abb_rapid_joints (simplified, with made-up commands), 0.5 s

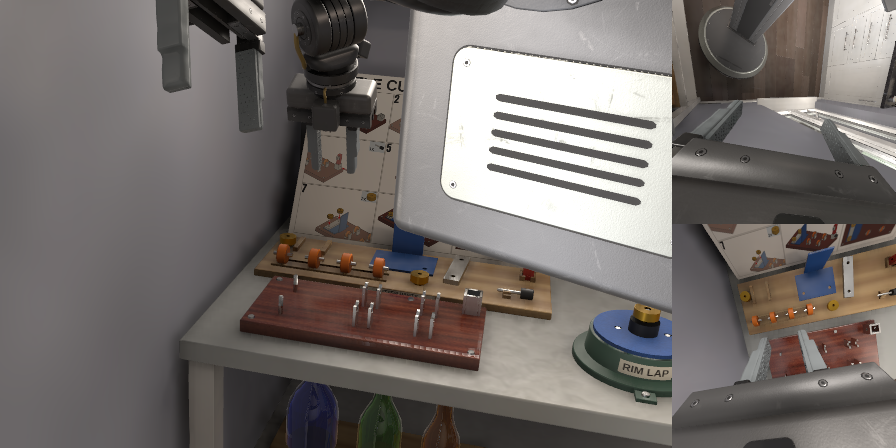R joints 101 29 -126 98 -72 -8 43, 555 -338 1058, 14 -31 -94, -91 -42 0, 39. L joints 124 -13 -124 93 -69 59 -162, 392 46 1223, -41 34 -84, -19 88 44, 110. Torso joints 911. Camera -72 497 1358, 56 -75 -35, -79 -61 5
T_ROB_R: MoveAbsJ [101.4,28.6,-126.2,97.7,-72.1,-8.4,43.1], v10, fine, tool0;
T_ROB_R: g_MoveTo 38.9;
T_ROB_L: MoveAbsJ [123.6,-13.0,-124.3,92.8,-68.5,59.3,-162.1], v10, fine, tool0;
T_ROB_L: g_MoveTo 110.0;
Set_torso [911.4];

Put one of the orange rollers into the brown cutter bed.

T_ROB_R: MoveAbsJ [85.5,19.6,-123.3,66.4,-64.9,-9.9,25.1], v300, fine, tool0;
T_ROB_L: MoveAbsJ [123.6,-13.0,-124.3,92.8,-68.6,59.3,-162.0], v10, fine, tool0;
